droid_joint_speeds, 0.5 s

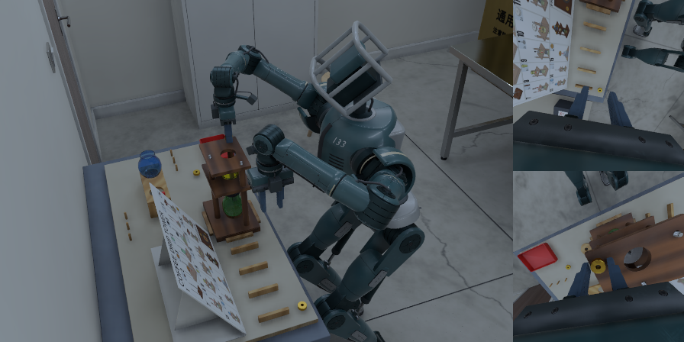R joints 124 33 -92 93 -60 105 -107, 419 -129 309, 0 0 -100, 15 99 0, 31. L joints 132 50 -100 100 -60 108 -37, 400 240 314, 0 1 -100, -100 -2 0, 36. Torso joints 307. Base. Camera 717 1250 1252, -21 -76 -61, -95 30 -5

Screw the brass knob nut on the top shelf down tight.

[0.14, -0.01, -0.19, 0.01, 0.10, -0.11, 1.08, 0.82, 0.00, 0.00, 0.00, 0.00, 0.00, 0.00, 0.00, 0.68, 0.001, 0.000, 0.000, 0.000]
